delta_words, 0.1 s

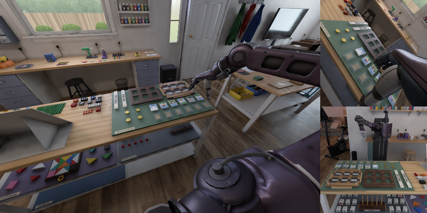R 174 266 404, 0 100 0, -63 0 77, 81, tips 13 -10 103, 18 89 104, 3 90 105, -11 90 102, -24 88 86. Base. Camera 567, 0 65 76, 100 0 0

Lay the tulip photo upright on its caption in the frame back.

R right 1 down 1 away 1 tipaway 0 B507481505
